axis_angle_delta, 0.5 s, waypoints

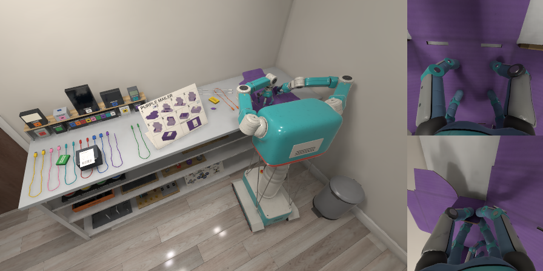R 527 -241 61, 67 16 -73, -66 57 -49, 10, tips 0 -12 123, 11 0 122, 0 11 124, -11 0 123. L 468 -86 16, 0 0 -100, 58 82 0, 71, tips 0 42 123, 44 0 124, 0 -42 123, -44 0 124. Base. Camera -615 736 973, 66 -19 -73, -28 -96 0

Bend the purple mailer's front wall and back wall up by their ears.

right position: 0.2 -1.2 4.1; rotation: 0.06 0.99 0.11 4.2; gripper: 3.7; thumb: 0.0 -1.2 0.1; index: 1.3 0.0 0.1; middle: 0.0 1.4 -0.1; ring: -1.4 0.0 0.0
left position: 0.1 -0.1 -1.2; rotation: -0.16 0.47 0.87 0.4; gripper: 7.1; thumb: 0.0 0.0 0.0; index: -1.4 0.0 -0.1; middle: 0.0 0.1 0.1; ring: -0.1 0.0 0.1
base: 0.0 0.0 0.0
